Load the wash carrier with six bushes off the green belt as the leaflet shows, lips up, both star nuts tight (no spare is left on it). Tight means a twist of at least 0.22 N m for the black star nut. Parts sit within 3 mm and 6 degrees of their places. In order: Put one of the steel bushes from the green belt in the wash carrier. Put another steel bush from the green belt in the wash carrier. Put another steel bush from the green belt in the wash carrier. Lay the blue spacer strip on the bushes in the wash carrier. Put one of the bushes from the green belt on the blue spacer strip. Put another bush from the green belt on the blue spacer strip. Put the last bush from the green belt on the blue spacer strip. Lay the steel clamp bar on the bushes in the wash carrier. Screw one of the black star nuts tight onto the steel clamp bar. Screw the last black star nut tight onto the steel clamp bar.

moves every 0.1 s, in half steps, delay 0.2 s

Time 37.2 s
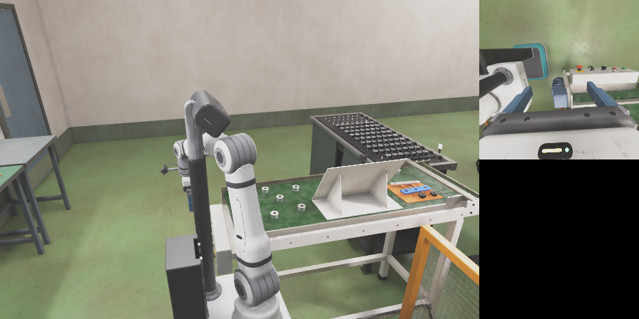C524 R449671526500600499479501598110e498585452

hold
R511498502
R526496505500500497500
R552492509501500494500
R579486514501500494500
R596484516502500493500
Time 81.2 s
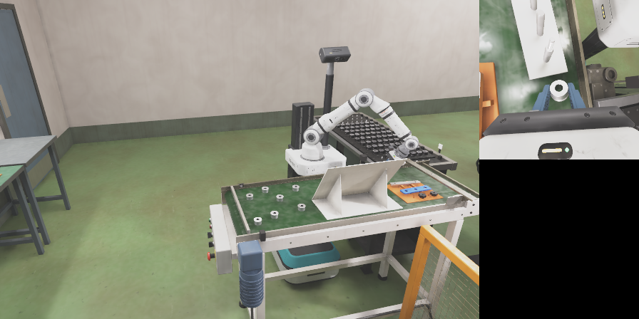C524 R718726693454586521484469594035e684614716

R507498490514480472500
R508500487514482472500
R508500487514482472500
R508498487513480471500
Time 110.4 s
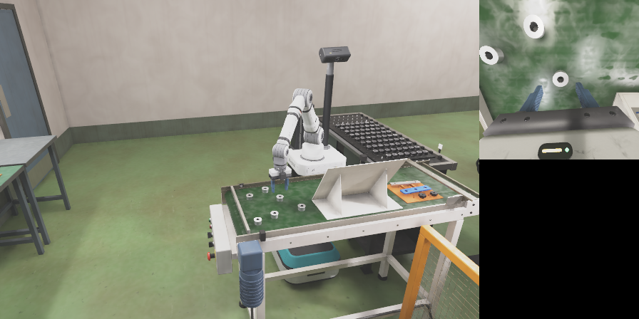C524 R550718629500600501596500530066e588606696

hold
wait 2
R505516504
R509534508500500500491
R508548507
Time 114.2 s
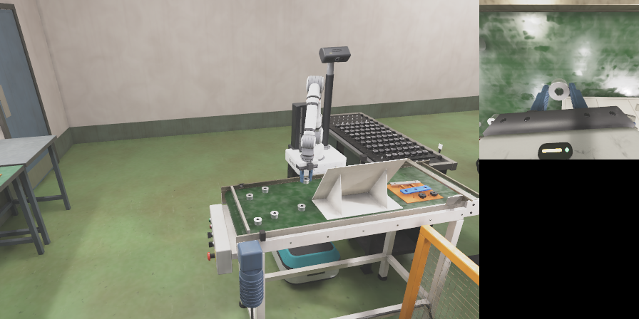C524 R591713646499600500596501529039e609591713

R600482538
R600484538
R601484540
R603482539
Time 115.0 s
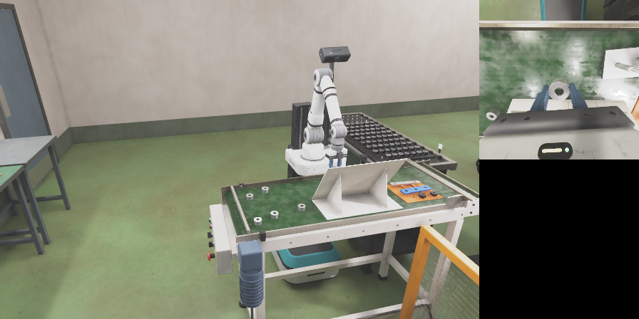C524 R635706663499600500596501530039e624585731

R603492539
R600492538
R590496535
R576502529
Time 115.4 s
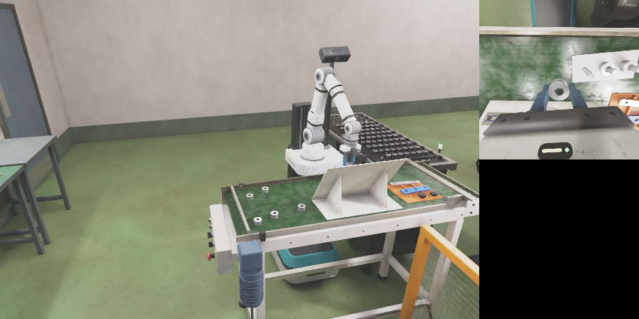C524 R656704672499600500595501530039e628584736

R546512516
R517516503
R502512499
hold
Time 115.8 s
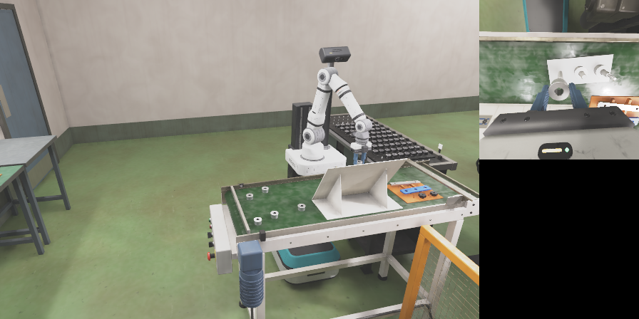C524 R672705678499600500595501530039e632585735

hold
hold
hold
hold
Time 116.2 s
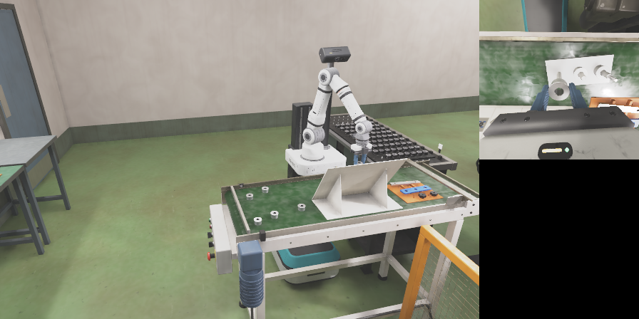C524 R672707678500600500595500530039e633585734

R502512499
R500526497
R500534497
R500536500
R500534503
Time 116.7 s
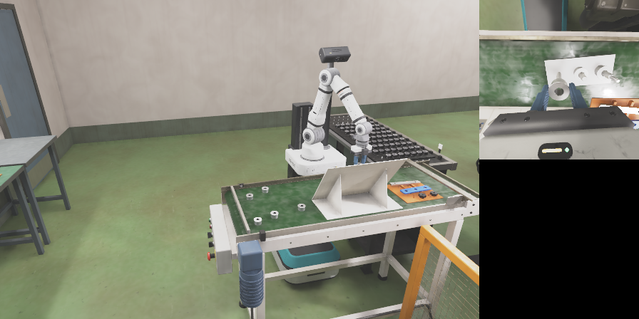C524 R672709678500600500595500530039e634586732

R498532501
R500534500
R500538500
R500540500
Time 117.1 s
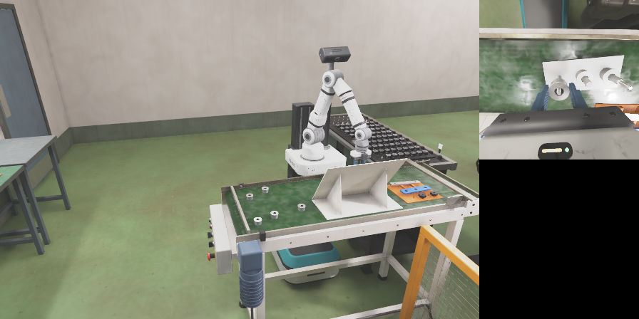C524 R672717678500600500595500530039e638588727

R500536500
R498526501
R500516500
R500506500
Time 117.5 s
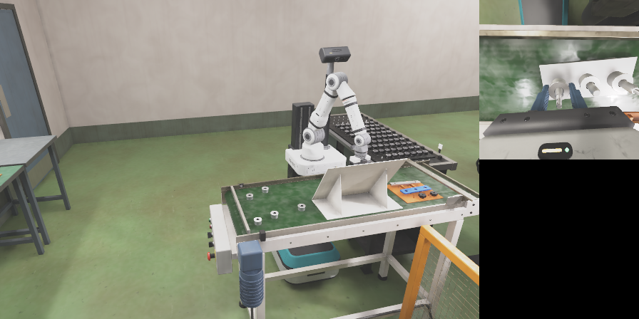C524 R672726677500600500595500530038e642590721

hold
hold
R500500500500500500514
R500500500500500500511
hold
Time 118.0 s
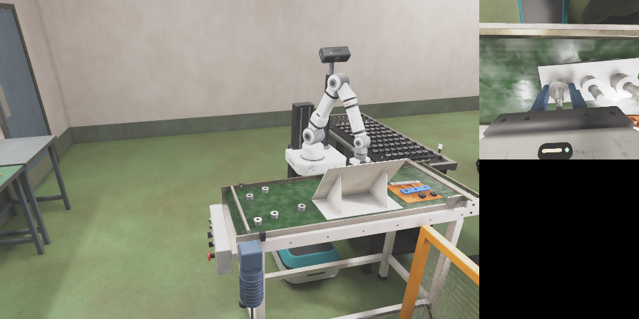C524 R672728678500600500595500530038e643591719

hold
hold
hold
R500492500
R500476500
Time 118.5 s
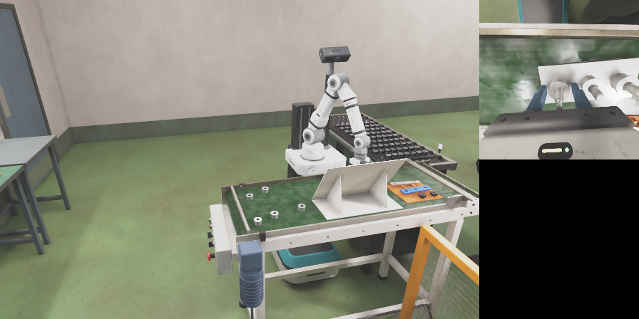C524 R672728678500600500595500530049e643591719

R500454500
R498432501
R500420500
R504422499
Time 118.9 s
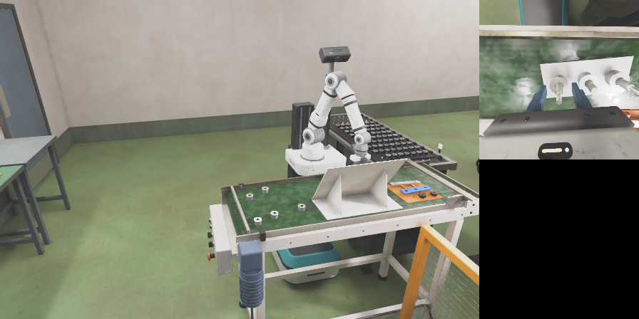C524 R672721677500600500595500530049e641589723

R522440489500490500506
R547464473501470502500
R568486460501456502511
R577496456500450500500
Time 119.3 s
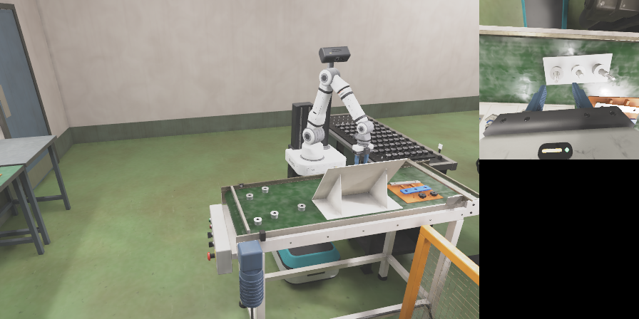C524 R675706676500600500593500536055e634586733

R578500455500448500500
R581500455500448500500
R581504455500450500500
R578508455499450498500
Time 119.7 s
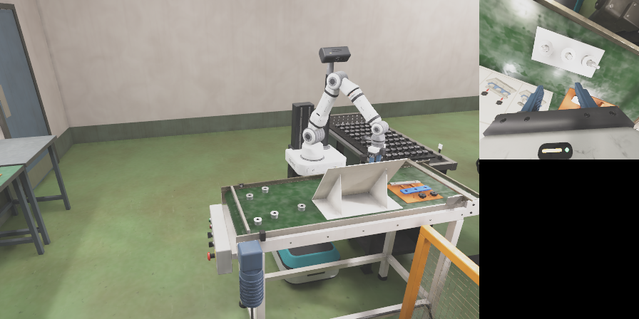C524 R692705666499600500573500568062e643589724

R578512455499450498500
R578516455499450498500
R578520455499450498500
R577522456500450500500
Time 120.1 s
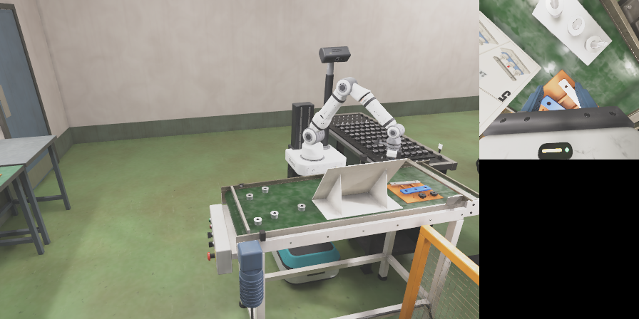C524 R710707656499600500542500591062e655597715

R575524457500450500500
R577524456499450498500
R570522461499454498500
R561520468499460498500
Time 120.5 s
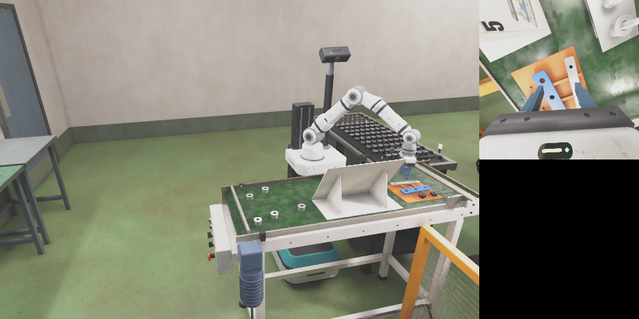C524 R727712646499600501505499600062e667608705

R545516474499470498500
R530508483499480498500
R516504491499490498500
hold
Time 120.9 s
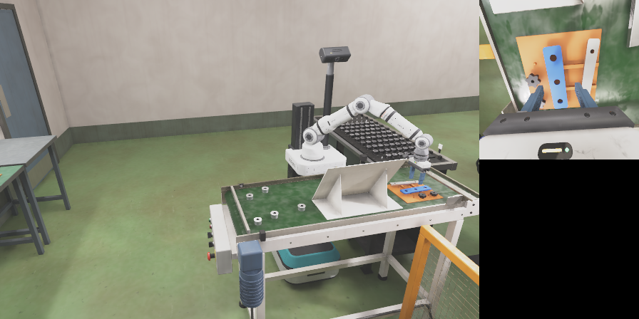C524 R739716639500600500478500598062e676619699

R500500500500500500500
hold
hold
R500514500500500500492
R500530500
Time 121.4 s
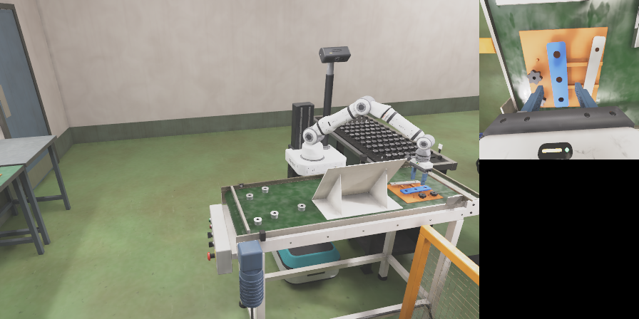C524 R740717639500600500475500597062e678621698

R500538500
R500536500
R498532501
R500528500
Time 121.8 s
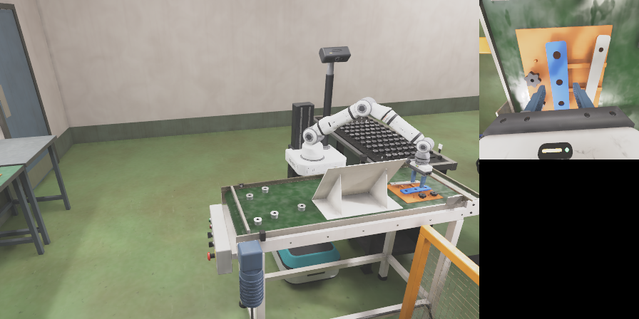C524 R740722639500600500475500597054e679623697

R500522500
R500514500
hold
R500500500
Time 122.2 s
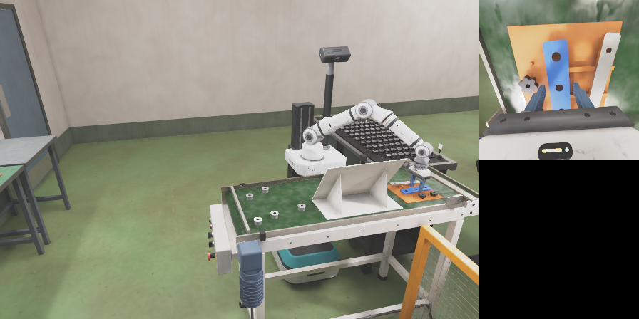C524 R740728639500600500475500597054e680626696

hold
hold
R501500502500500500475
hold
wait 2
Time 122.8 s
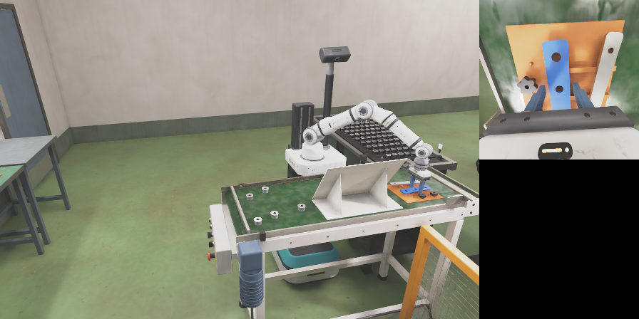C524 R740729639500600500475500597051e680626695

hold
hold
R498490501
R498476501
R498460501
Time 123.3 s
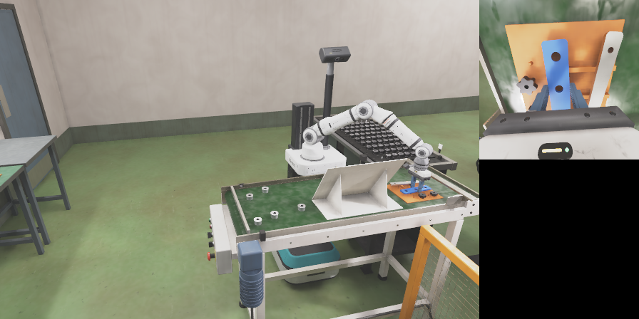C524 R740729639500600500475500597041e681626696

R495448504
R481444519
R461450541
R447456559500498500500
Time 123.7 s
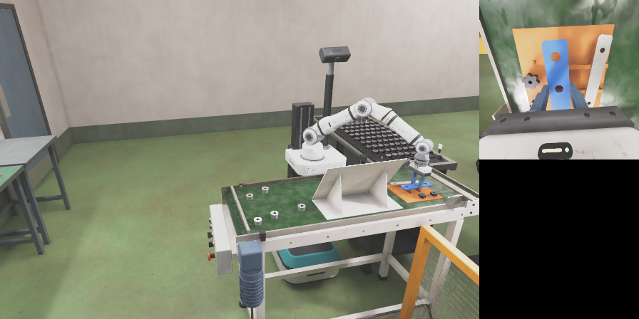C524 R740721639500600500475500597041e679623697

R440460567
R437464569501498502500
R435468567501498502500
R433472564501498502500
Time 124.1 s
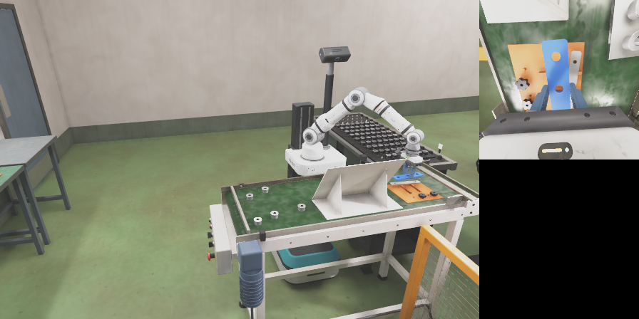C524 R729711650500600500474501597041e669608707

R429476562501498502500
R424482558501498502500
R421490555501498502500
R419494552501498502500
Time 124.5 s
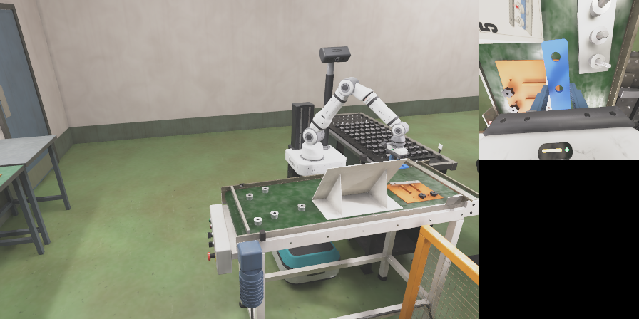C524 R714705665500600500473500596041e657596718

R416496552501498502500
R420502546501498502500
R434508539
R459514525
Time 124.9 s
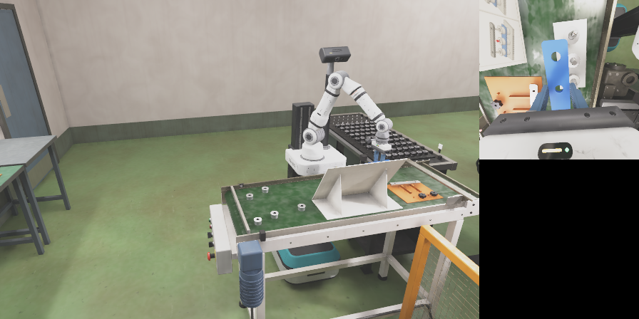C524 R697704676500600500471500596041e644588729

R483516510
R497514502
R500506500500498500500
R500500500
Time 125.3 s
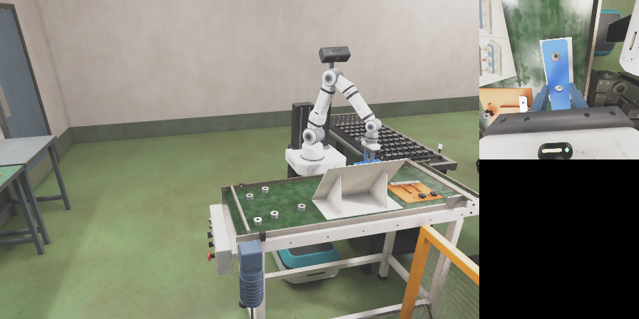C524 R687706682499600500471499596041e639586733

hold
hold
hold
R502508499
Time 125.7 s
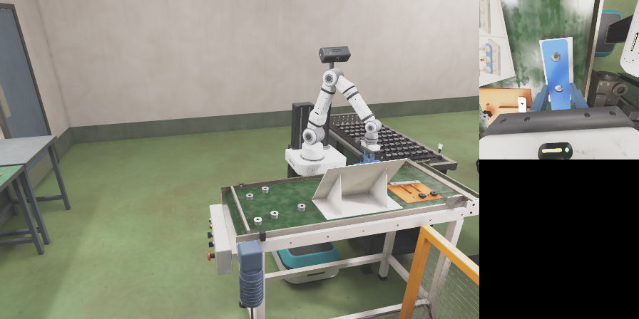C524 R687707682499600500470499595041e639586732

R502516499
R502528499501502502500
R500534500
R500534500500500500500
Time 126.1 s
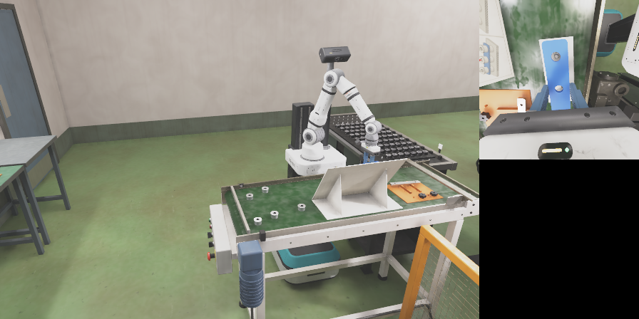C524 R687710682499600501470499595041e640587731

R500528500
R498524501
R498522501
R500526500
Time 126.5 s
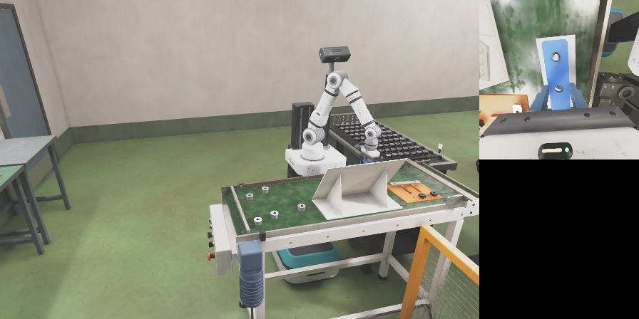C524 R687717682499600501471499596041e644589727

R500528500
R500522500
R500514500
hold
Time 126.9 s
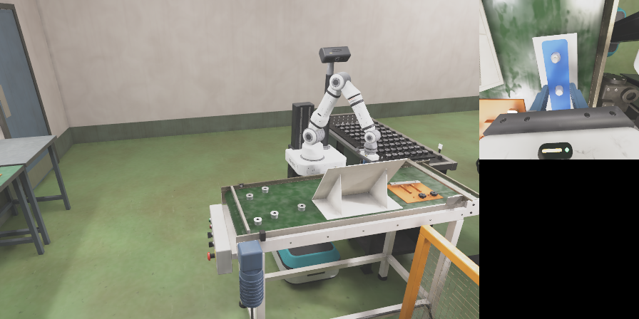C524 R687723682499600501471499596041e647591724

hold
R500500500
hold
R500500500500500500515
R500500500500500500514
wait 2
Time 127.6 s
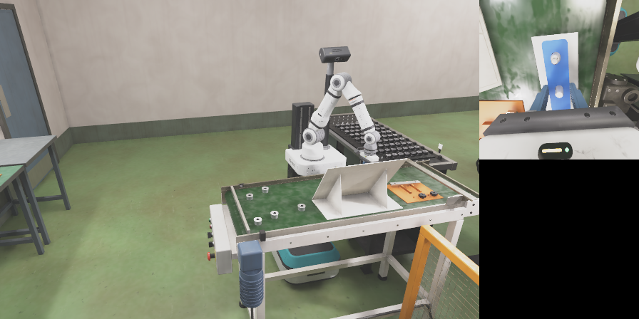C524 R687724682499600501470499596041e648591723

hold
R500500500
R500498500
R500482500
R500460500
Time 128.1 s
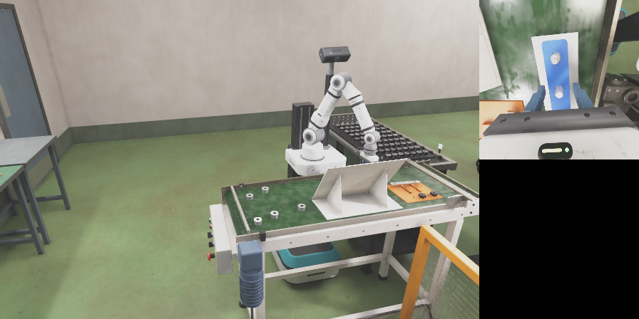C524 R687724682499600501470499596055e648591723

R498436501
R494422499500502500504
R472434496500508500500
R446456490500514500511
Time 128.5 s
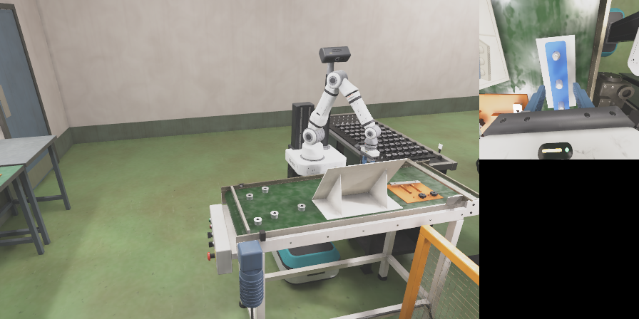C524 R687713682499600501471499596055e644589728

R419478485500522500500
R401492481501528502500
R393500479501530502500
R393502479498532501500
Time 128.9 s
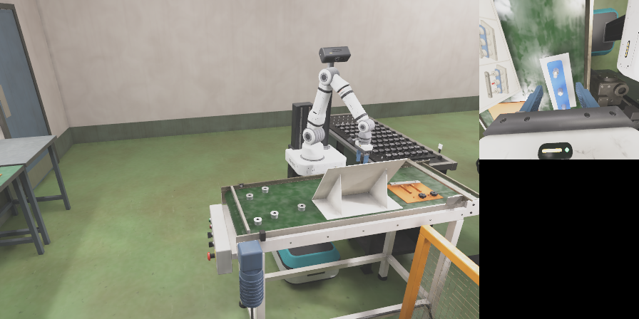C524 R673705680500600501483499599066e633585735

R391504481498532501500
R391506481500530503500
R393508479500530503500
R393510479500532503500
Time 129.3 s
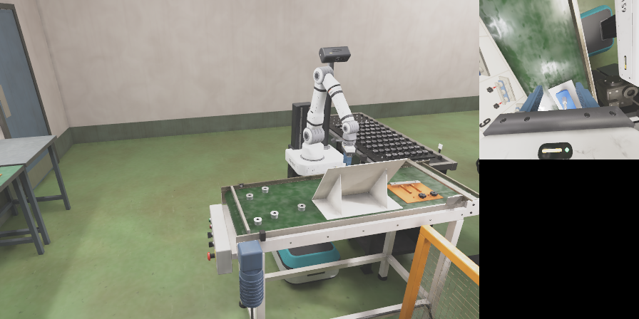C524 R650705676500600501507499600066e626584739

R390512479498532501500
R390512479498530501500
R391512481500530503500
R393512479500530503500
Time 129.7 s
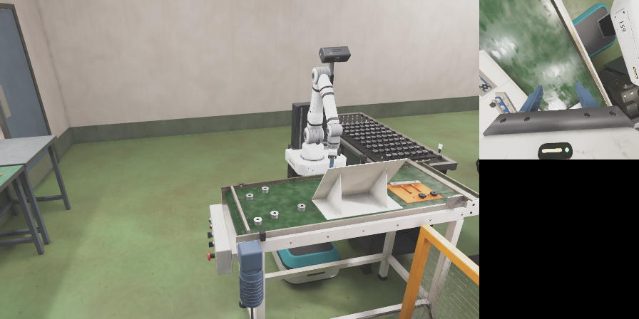C524 R627708671500600501530499595066e622584738

R392514478500530503500
R390514479500532503500
R390512479500532503500
R391512481500530500500
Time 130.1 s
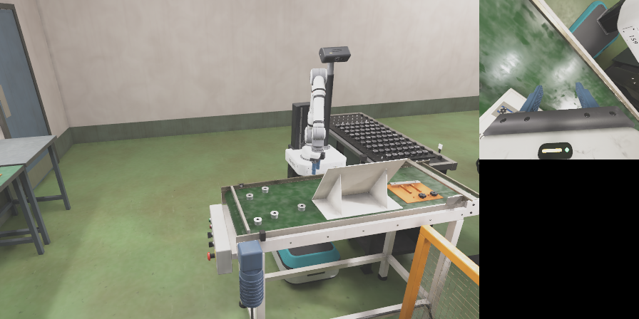C524 R604710667500600501551499586066e617585732

R393514479500530500500
R392514478500532503500
R390512479500532503500
R391512481500530503500
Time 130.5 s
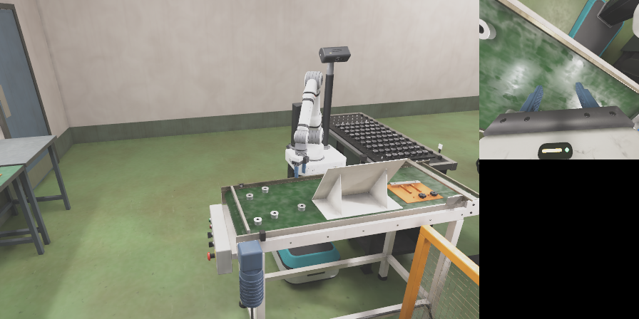C524 R580713663501600501569499572066e608588723

R391514481500530503500
R392514478498530501500
R392512478500530500500
R396512480501530502500
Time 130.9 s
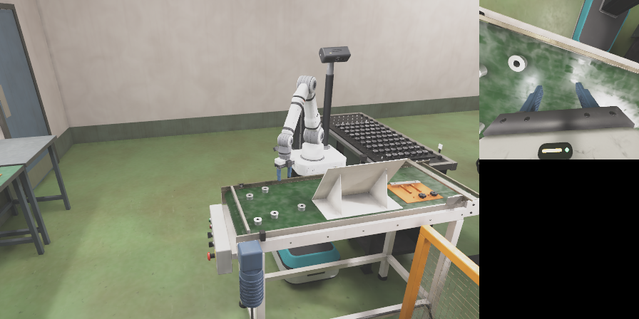C524 R557715658500600500584500554066e597592716

R408512483500526503500
R425510486498522501500
R448506491500516500500
R468504494501508502500
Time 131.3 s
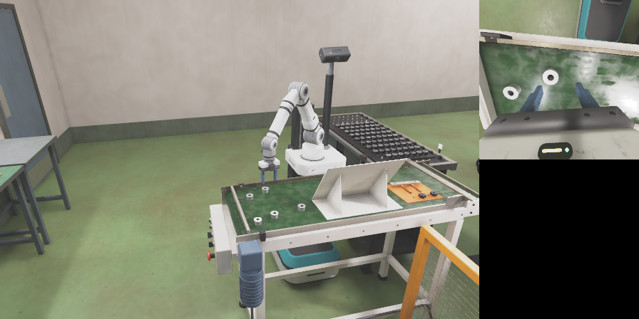C524 R536718654500600500593500536066e584600710

R488500497500504503500
R497500500
hold
hold
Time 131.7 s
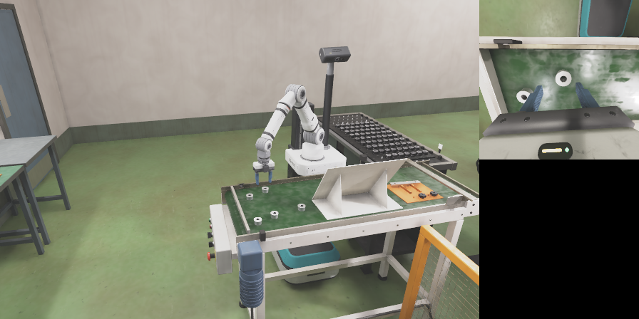C524 R530719653500600500596500529066e580603708

R506516505
R512532509500498500491
R510546507
R508552504
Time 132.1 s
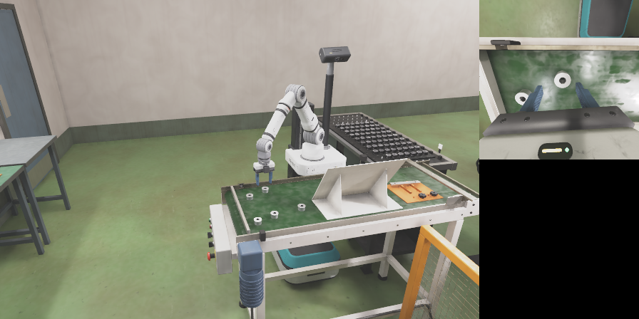C524 R531720654500600500596500530066e580603707

R504544502
R501528502
R500512500
hold
